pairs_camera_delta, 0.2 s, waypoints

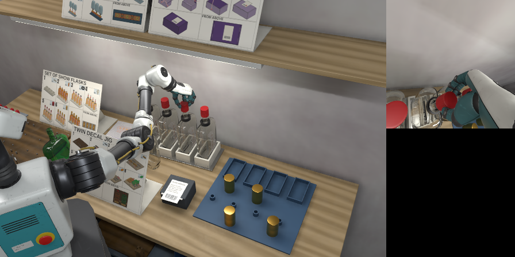R -40 -110 1710, 7 76 65, 90 -32 28, 27, tips 14 26 124, 24 68 125, 6 68 125, -10 41 58, -21 40 53. Base. Camera 1328, -8 -76 -65

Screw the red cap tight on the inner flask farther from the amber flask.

position x=+1 y=+0 z=+0 rotation rx=+0.9 ry=+12.0 rz=+9.7 grip=-15 thumb thumb_x=+3 thumb_y=+27 thumb_z=-10 index index_x=-2 index_y=-13 index_z=-4 middle middle_x=+0 middle_y=-16 middle_z=-6 ring ring_x=+0 ring_y=+0 ring_z=-1 little little_x=+0 little_y=+0 little_z=+0 | base forward=+0 left=+0 turn_left=+0.0
